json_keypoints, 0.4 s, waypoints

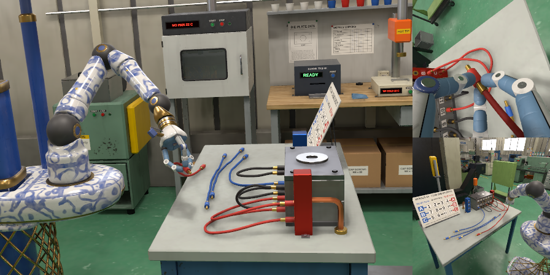R 460 -125 1007, 32 -66 -68, -32 60 -74, 10, tips 0 -17 143, 9 3 143, -11 4 143. Base. Camera 605 -1731 1525, -4 97 -26, 100 3 -6
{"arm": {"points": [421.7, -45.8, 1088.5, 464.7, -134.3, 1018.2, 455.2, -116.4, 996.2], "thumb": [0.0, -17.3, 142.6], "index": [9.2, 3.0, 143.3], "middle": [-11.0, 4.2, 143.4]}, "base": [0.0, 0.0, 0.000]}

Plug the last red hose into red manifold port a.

{"arm": {"points": [425.1, -122.4, 1114.9, 487.7, -187.4, 1035.1, 477.2, -177.0, 1021.1], "thumb": [0.0, -9.5, 138.7], "index": [-10.5, -3.6, 130.3], "middle": [10.0, -2.6, 130.4]}, "base": [-0.1, -0.2, 0.000]}
